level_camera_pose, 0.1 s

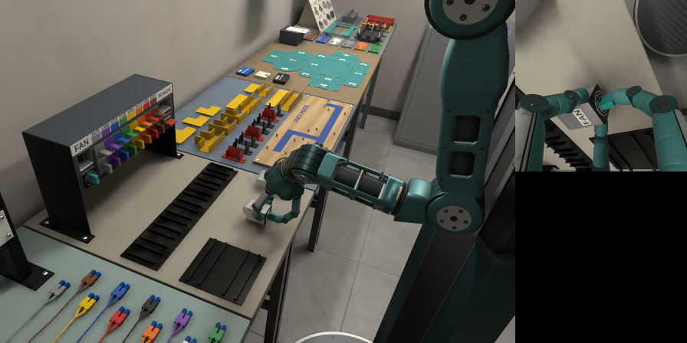R 72 640 729, -23 97 10, 10 13 -99, 35, tips 0 -27 152, 21 12 151, -23 13 152. Base. Camera 684, 4 58 82, 100 -7 0
R518660432477597510510513401035t500500500i500500500m500500500 B500500500

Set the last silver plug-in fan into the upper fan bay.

R513651431477597510510513401020t500525487i473484483m531482480
